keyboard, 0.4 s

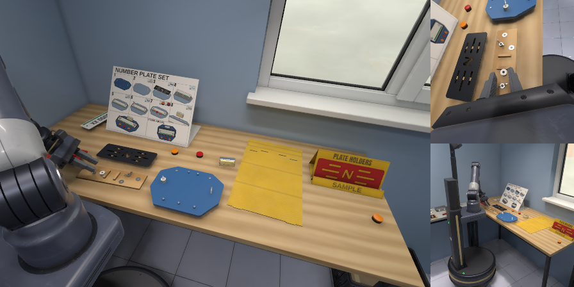R -411 565 593, 72 69 9, 11 1 -99, 27. Base. Camera 1426, 3 60 80, 100 -5 0

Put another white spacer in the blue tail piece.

> d7 r2 w3 i1 e17 j14
